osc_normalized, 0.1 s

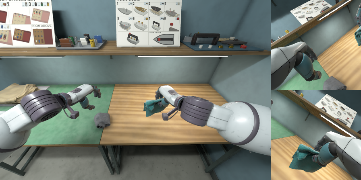R 655 -141 997, 46 10 -88, 86 19 47, 9, tips 24 46 152, 30 75 155, 5 74 155. L 646 229 1006, 41 -12 -90, -87 25 -43, 50, tips 21 -23 153, 29 -93 155, 6 -93 155. Base. Head 0 37. Camera 224 0 1403, 80 0 -60, 0 -100 0

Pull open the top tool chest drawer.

[0.000, 0.000, 0.000, 0.000, 0.000, 0.000, 1.00, 0.000, 0.000, 0.000, 0.000, 0.000, 0.000, 0.000, 0.000, 0.000, 0.000, 0.000, 0.000, 0.000, 0.000, 0.000, 0.17, 0.000, 0.000, 0.000, 0.000, 0.000, 0.000, 0.000, 0.000, 0.000, 0.000, 0.000, 0.000, 0.000, 0.000]
